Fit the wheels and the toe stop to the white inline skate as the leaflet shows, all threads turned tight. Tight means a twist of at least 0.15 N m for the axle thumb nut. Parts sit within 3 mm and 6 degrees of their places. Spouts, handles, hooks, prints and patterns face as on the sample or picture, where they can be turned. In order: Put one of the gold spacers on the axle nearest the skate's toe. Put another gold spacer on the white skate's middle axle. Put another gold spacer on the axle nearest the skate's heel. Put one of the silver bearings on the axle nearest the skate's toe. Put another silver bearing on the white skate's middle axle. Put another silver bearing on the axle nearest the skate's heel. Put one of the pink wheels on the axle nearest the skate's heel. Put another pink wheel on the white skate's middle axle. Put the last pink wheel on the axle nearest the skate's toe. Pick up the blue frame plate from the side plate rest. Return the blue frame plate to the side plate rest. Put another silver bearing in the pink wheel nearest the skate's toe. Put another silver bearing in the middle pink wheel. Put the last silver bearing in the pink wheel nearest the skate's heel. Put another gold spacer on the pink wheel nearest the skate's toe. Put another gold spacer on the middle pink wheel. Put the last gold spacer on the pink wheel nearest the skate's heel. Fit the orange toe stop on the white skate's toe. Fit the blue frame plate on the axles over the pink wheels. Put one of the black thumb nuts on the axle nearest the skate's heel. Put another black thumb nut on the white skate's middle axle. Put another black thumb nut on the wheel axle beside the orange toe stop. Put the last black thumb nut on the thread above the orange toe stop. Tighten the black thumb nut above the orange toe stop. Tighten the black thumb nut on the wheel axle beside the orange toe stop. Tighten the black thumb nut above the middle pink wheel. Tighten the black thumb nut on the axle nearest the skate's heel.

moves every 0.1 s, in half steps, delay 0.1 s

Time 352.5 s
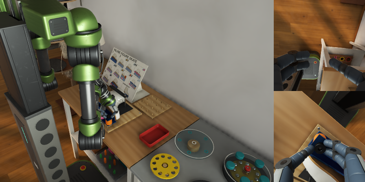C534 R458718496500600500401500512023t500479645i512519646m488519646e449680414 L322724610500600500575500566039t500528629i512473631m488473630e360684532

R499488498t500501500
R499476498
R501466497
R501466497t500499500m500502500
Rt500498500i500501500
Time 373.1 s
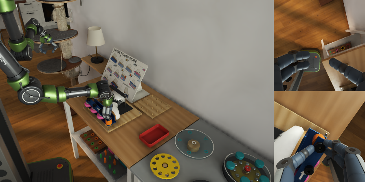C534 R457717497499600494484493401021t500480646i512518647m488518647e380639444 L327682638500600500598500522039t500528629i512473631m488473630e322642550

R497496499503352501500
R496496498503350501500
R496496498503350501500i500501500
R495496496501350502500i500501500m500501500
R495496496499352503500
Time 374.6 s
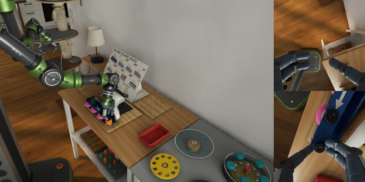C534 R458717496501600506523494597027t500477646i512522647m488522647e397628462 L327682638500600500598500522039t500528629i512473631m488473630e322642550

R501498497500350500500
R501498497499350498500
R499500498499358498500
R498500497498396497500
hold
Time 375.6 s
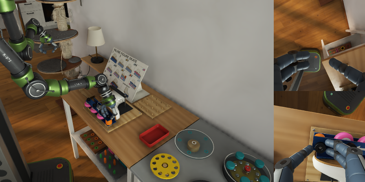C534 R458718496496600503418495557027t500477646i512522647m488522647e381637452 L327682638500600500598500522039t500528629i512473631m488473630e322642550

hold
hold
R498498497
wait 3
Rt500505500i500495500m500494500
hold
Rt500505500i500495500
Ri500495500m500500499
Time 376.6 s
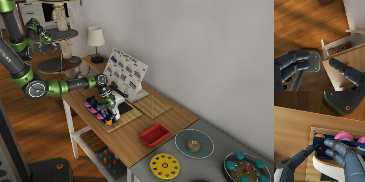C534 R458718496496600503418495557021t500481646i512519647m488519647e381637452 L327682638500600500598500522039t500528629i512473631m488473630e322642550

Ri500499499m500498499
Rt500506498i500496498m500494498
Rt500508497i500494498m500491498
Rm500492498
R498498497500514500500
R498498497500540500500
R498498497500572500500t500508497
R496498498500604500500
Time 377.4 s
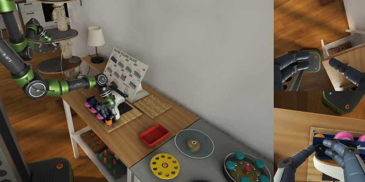C534 R458718496496600503422495563017t500483645i512516647m488518647e381637453 L327682638500600500598500522039t500528629i512473631m488473630e322642550

R496498498500626500500
R496498498500636500500i500495498m500492497
R496498498500642500500t500509496i500494497m500491497
R496498498498642501500t500511496i500493497
R496496498498644501500
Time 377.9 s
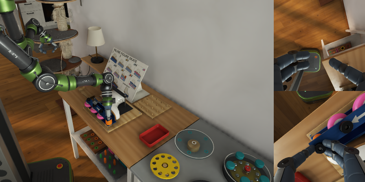C534 R457718496500600506492494600017t500483645i512516646m488517647e392631460 L327682638500600500598500522039t500528629i512473631m488473630e322642550

R499496498499644503500m500491497
R499496498501644502500
R499496498501642502500
R499496498501642502500
R499496498501644502500
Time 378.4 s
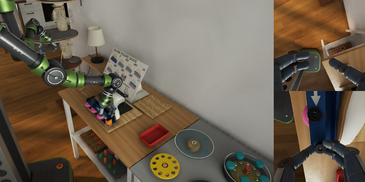C534 R457718496505600503579494561017t500483645i512516646m488517647e401626462 L327682638500600500598500522039t500528629i512473631m488473630e322642550

R499498498501644502500
R499498498501644502500
R501498497501644502500
R501498497503644501500
R501498497502646499500
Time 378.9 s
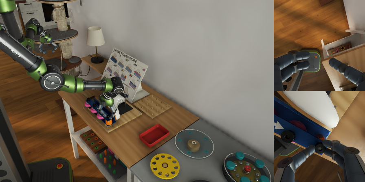C534 R457718497505600497591494460017t500482645i512516646m488517646e397631453 L327682638500600500598500522039t500528629i512473631m488473630e322642550

R501498497502646499500
R501498497502646499500
R500498496502644499500
R500498496503644498500
R500498496502644496500
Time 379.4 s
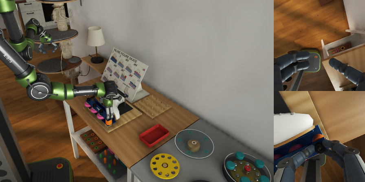C534 R458718497501600493526493404017t500482645i512515646m488517646e387636447 L327682638500600500598500522039t500528629i512473631m488473630e322642550

R500498496502622496500
R498498497502578496500
hold
R498498497502514499500
hold
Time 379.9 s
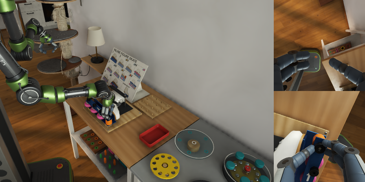C534 R458718497497600495456494410017t500482645i512515646m488516646e378640444 L327682638500600500598500522039t500528629i512473631m488473630e322642550

hold
hold
R498496497499496498500t500508497i500496499m500494498
R498494497499484498500t500503499i500499499m500498499
R496494498499446498500t500499500i500501500m500501500
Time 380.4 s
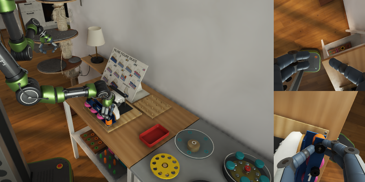C534 R458718497497600495455494411017t500482645i512515646m488516646e378640444 L327682638500600500598500522039t500528629i512473631m488473630e322642550

R496494498500404500500t500498500i500502500m500502500
R496494498502372499500t500498500i500503500m500504500
R497496499503356501500t500498500i500503500m500504500
R497498499503352501500
R497498499503352501500t500499499
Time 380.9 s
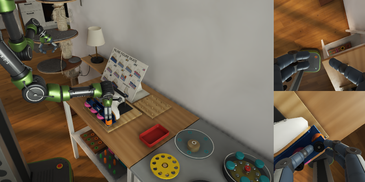C534 R457717496502600494534493406025t500478646i512519646m488521647e387636447 L327682638500600500598500522039t500528629i512473631m488473630e322642550

R496498498501350502500i500502500m500501500
R496496498501350502500
R495496496501350502500i500502500
R495496496499352503500
R495496496499352503500t500500501
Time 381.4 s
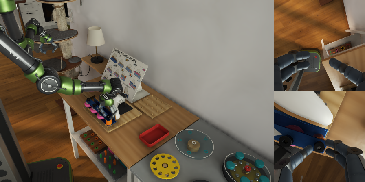C534 R457717496507600498595493471027t500477645i512521646m488521647e397631453 L327682638500600500598500522039t500528629i512473631m488473630e322642550

R497496495499352503500
R497498495499352503500
R500498496499350503500
R500498496498350501500
R501496494498350501500
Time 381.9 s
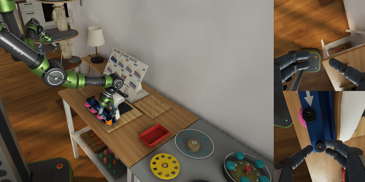C534 R457717496505600504575494566028t500477646i512522646m488522647e401626461 L327682638500600500598500522039t500528629i512473631m488473630e322642550

R500498496497352499500
R500498496497352499500
R500498496499350498500
R501500497499350498500
R501500497499350498500
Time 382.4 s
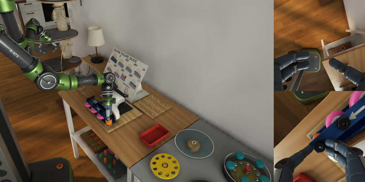C534 R458717496499600506482493598028t500477646i512522646m488522647e392631460 L327682638500600500598500522039t500528629i512473631m488473630e322642550

R501502497499358498500
R500500496499396498500
hold
R498498497499476498500
R499500498
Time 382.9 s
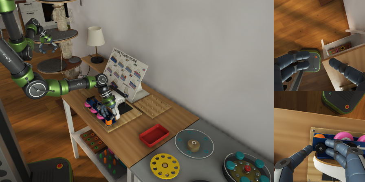C534 R458717496495600504419494559028t500477646i512522646m488522647e381637452 L327682638500600500598500522039t500528629i512473631m488473630e322642550

hold
hold
Rt500506500i500496500m500495500
hold
Rt500506500m500495500
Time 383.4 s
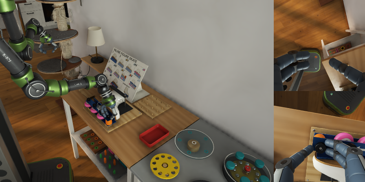C534 R458718496496600503418495557023t500480646i512520646m488520647e381637452 L327682638500600500598500522039t500528629i512473631m488473630e322642550

Rt500506500i500496501m500500499
Rt500501500
Rt500506498i500497499m500495499
Rt500517492i500488495m500485496
Rt500524488i500483492m500480493
R499498498500516500500
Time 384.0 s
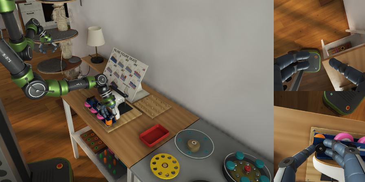C534 R458718496496600503418495557017t500484646i512517647m488518647e381637452 L327682638500600500598500522039t500528629i512473631m488473630e322642550

R496498498500542500500i500484493m500481492
R496498498500576500500
R496498498500608500500
R496498498500630500500t500525487i500482492m500478491
R496498498500644500500t500527485i500480491m500476490
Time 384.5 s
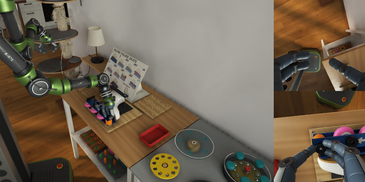C534 R458718496497600505442494581015t500485645i512516646m488517646e385635455 L327682638500600500598500522039t500528629i512473631m488473630e322642550

R497498499500648500500t500530483i500477490m500474489
R497496499498650501500m500474488
R498496501498650501500
R500496500499650503500
R500496500499650503500
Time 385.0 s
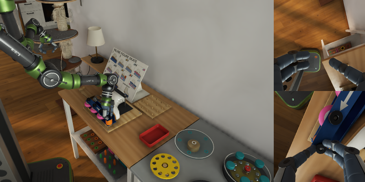C534 R457718496503600506536494593014t500485644i512516646m488517646e397628462 L326682638500600500598500522039t500528629i512473631m488473630e322642550

R502496499501650502500
R502496499500650500500
R503498498500652500500
R503498498501652502500
R503498498501652502500
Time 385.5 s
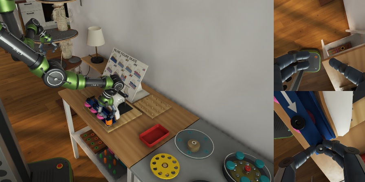C534 R457718497506600500598494518014t500485645i512516646m488517646e402626459 L326682638500600500598500522039t500528629i512473631m488473630e322642550

R504498495503652501500
R504498495502652499500
R501498494502640499500
R501498494503618501500
R500498493503596501500
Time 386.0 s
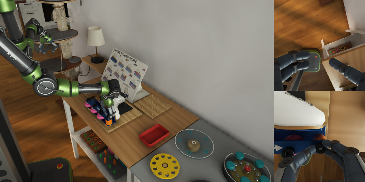C534 R457718497504600495566493426014t500485645i512515646m488517646e393633450 L327682638500600500598500522039t500528629i512473631m488473630e322642550

R500498493502584499500
R500498493502578499500
R499498494501578497500
R499498494501576497500
R499498494499576498500
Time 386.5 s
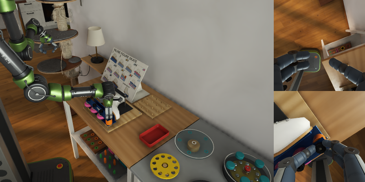C534 R458718497500600494512494401014t500485645i512515646m488517646e385637446 L327682638500600500598500522039t500528629i512473631m488473630e322642550

R500498493500576500500
R500498493500578500500
R500498493502566499500
R499498494501544497500
hold
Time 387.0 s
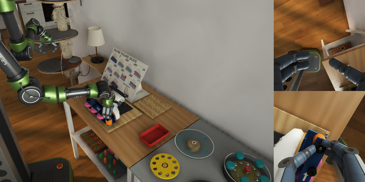C534 R458718497497600495463494407014t500484645i512514646m488517646e379639444 L327682638500600500598500522039t500528629i512473631m488473630e322642550

Ri500481490m500474488
hold
hold
R495494496500524500500
R495490496500544500500
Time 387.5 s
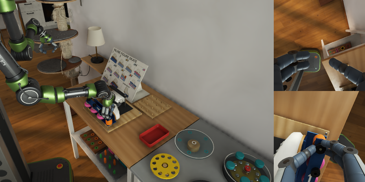C534 R458718497498600495454495411013t500485645i512512645m488517646e377640444 L327682638500600500598500522039t500528629i512473631m488473630e322642550

R495490496500544500500
Ri500483491m500473487
hold
Ri500488494m500471486
hold
